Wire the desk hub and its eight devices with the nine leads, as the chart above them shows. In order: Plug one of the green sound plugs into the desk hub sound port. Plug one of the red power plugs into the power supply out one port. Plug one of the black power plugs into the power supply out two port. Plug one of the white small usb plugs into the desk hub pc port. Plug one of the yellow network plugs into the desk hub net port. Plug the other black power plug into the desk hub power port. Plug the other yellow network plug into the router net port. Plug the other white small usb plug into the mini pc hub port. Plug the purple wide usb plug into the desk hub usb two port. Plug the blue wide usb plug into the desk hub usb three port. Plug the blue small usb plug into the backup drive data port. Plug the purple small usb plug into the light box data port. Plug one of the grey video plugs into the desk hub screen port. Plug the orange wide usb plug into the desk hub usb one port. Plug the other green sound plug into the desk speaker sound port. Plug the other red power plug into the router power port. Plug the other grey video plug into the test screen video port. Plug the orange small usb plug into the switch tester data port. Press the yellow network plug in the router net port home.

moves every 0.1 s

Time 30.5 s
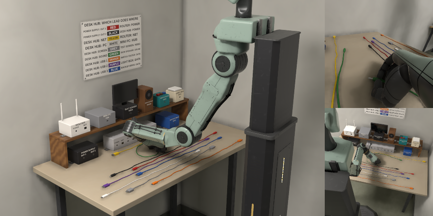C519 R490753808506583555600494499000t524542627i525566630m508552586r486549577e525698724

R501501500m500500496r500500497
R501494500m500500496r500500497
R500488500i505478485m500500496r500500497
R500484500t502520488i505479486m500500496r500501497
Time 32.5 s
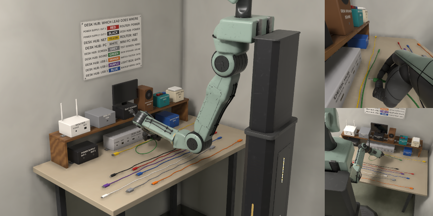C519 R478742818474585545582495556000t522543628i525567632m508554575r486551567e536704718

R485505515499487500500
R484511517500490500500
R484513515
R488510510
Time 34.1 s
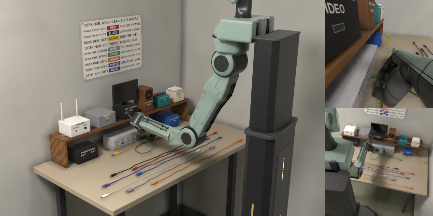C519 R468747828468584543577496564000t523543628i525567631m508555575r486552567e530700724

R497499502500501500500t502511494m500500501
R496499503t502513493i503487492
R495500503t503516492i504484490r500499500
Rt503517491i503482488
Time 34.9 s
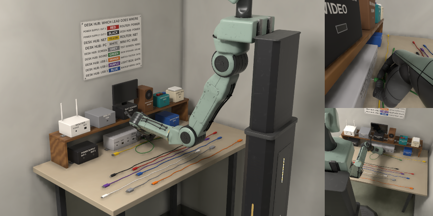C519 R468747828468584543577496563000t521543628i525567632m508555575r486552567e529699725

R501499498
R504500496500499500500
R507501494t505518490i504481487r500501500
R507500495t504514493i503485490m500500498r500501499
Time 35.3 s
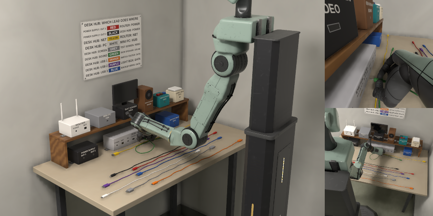C519 R470747826468584543577496564000t522543628i525567631m508555575r486552567e531701723

Rt504510496i502489493
Rt503509496m500500499
Rm500500501
hold
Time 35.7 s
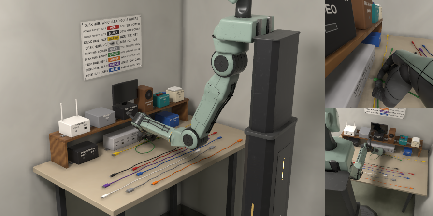C519 R470747826468584543577496564000t523543628i525567631m508555574r486552566e532701723

hold
R500500500500499500500
R499501500501495501500i502490494r500499501
R498501501502492502500
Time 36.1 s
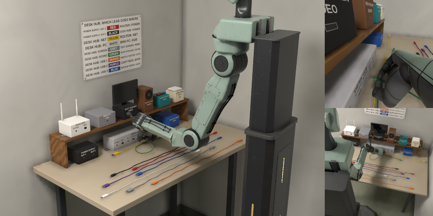C519 R470747826466584543575496566000t523543628i525566631m508555575r486552566e533702722

R498500502502494502500t502511495i502489493
R498499502t502510496i502490494
R498500501
hold
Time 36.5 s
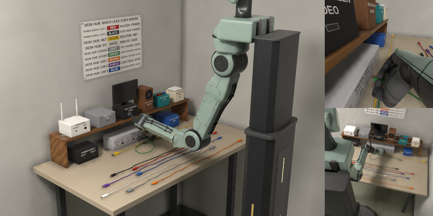C519 R468747827462583542571497570000t523543628i525567631m508555575r486551567e535702721

hold
hold
R500501501
R499502502
R498501503
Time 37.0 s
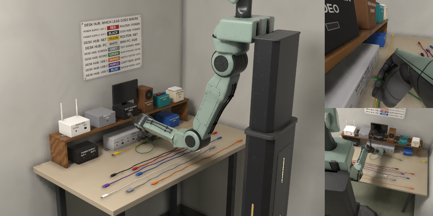C519 R468748827462583542571497570000t523543628i525567631m508555575r486551567e535702722

R498500503
R498500502
R497500502500501500500
R497500502
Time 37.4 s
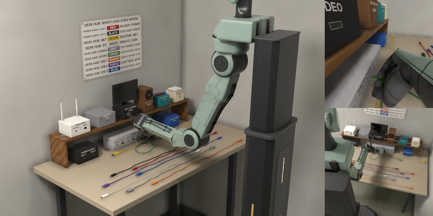C519 R467748828463583542571497570000t523543628i525567631m508555575r486551567e533701723

R497499502500501500500t503511494i503489493m500499501
Rt503514493i503487492
Rt504516492i503484490
Rt503517491i500482488
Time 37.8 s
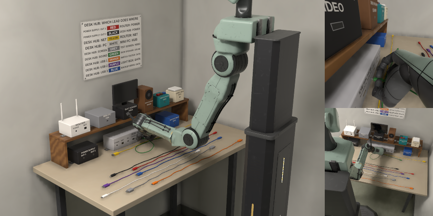C519 R467748829463583543572497569000t523544628i529566631m508554576r486552567e532701723

Rt502520489i501479486
Rt503522487i504477484
hold
hold
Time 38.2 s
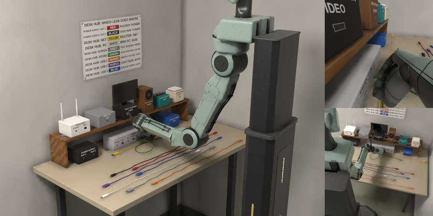C519 R467747829463583543572497569000t522544628i525567632m508554576r486552567e532701723

R497501501500501500500
R496501502500502500500
R495500502500502500500
R495501502500502500500
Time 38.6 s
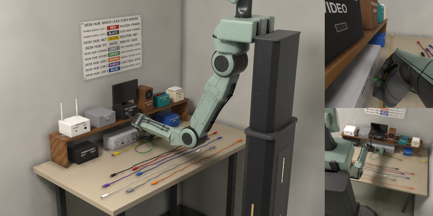C519 R466748829464583544574496567000t522544628i525567632m508554576r486551567e531700724

R495501502
R494500503500501500500
R493500504
R493500504500501500500
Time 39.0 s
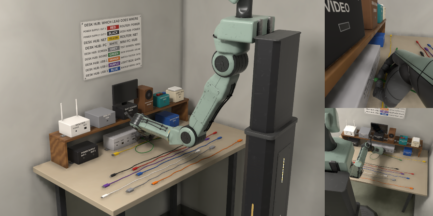C519 R466748830465582545576497565000t521544628i525567632m508554576r486552567e529699725

R492500505
R492500505
R492500505500500500500
R492500505
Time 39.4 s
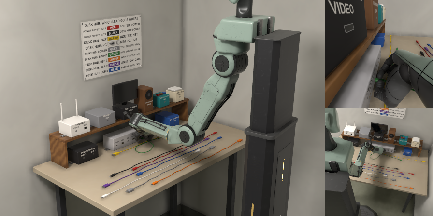C519 R465747830466582545577497564000t519544627i525567632m508554576r486551567e528698727

hold
hold
hold
R497501501t505514493i503483490
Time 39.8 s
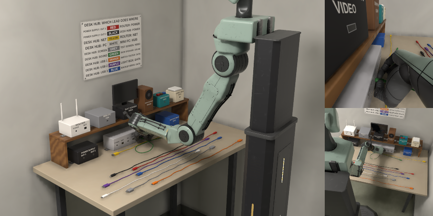C519 R464747831466582545577497564000t519544627i525567632m508554576r486551567e527698727

R498501499t501503499i500496498
R499501499t500499500i500501500
R500500499
R503494496t500498500i501501500
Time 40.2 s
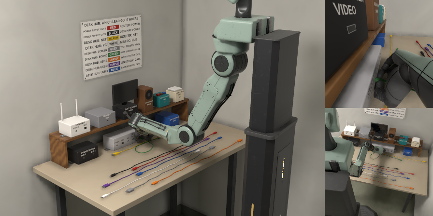C519 R464747830465582545576497564000t519543627i525569633m508554576r486551567e528699726

R507488494
R509485493t500496500i500503499
R509485494t501496500i499505499m500499506r500498505
R506492497t502498501m500499507r500497507
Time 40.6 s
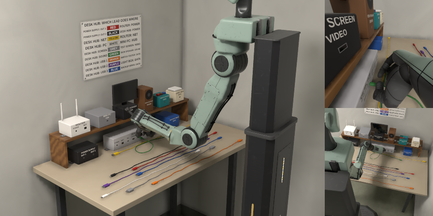C519 R468741827466582545576497564004t520539627i525573631m508553579r486550570e531701723

R502498499t502500501i499502499m500500507r500497508
Rm500500507r500499507
Rt501500501m500500506r500500505
R502499499t501498500i500501500m500500505
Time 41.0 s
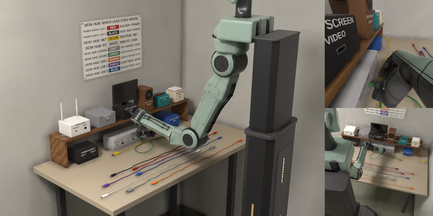C519 R468741827466582545576497564004t522539629i524574631m508552588r486548578e532701723

R512494494499498499500r500500502
R523490490497496498500
R531491496496491496500
R534495505494487493500
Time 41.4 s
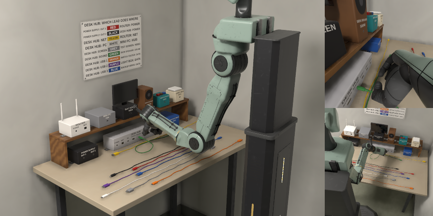C519 R477737825465585539571496570007t522538628i524575631m508553589r486548580e539704719

R533499511493485492500
R531500514494485492500
R530501514495485491500
R530500513495485491500
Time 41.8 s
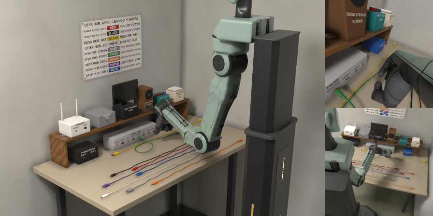C519 R491738830470592523553496585007t522538628i524575631m508553589r486548580e546705720

R530500513495485490500
R530500514496485490500
R530500514497485490500
R530500514498485490500
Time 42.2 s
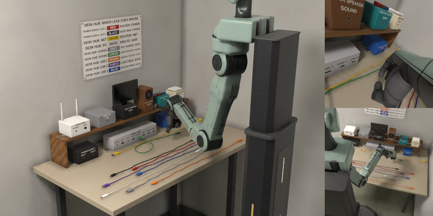C519 R505738835480597511530496595007t522538628i524575631m508553589r486548580e549705724

R530501514498486490500
R530501513498486489500
R529501513499485489500
R529502513500485490500
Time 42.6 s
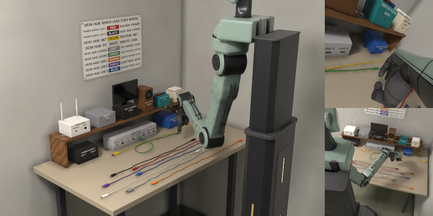C519 R521739842496600505504495600007t522538628i524575631m508553589r486548580e552704729

R529502513501485490500
R529501513501485489500
R530502513502485489500
R530502514502485490500
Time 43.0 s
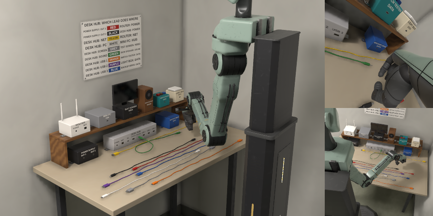C519 R535740848511599508480495598007t522538628i524575631m508553589r486548580e556703732

R530503513503486490500
R530502513504486490500
R529503513504485490500
R529503513505485490500
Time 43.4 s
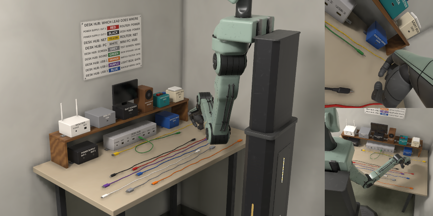C519 R548741855523596517457494590007t522538628i524575631m508553589r486548580e559702735

R530503513506485491500
R530503512506485491500
R530503512506485491500
R529504512507485492500
